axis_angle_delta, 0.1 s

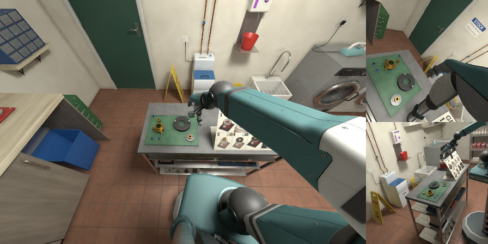R 365 236 355, -1 1 -100, 82 57 0, 96, tips 15 -12 123, 21 106 124, 4 106 125. Base. Camera 9 193 796, 55 15 -82, 27 -96 0

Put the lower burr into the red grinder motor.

position: 0.0 0.0 0.0; rotation: -0.32 -0.56 -0.76 0.1
base: 0.0 0.0 2.6
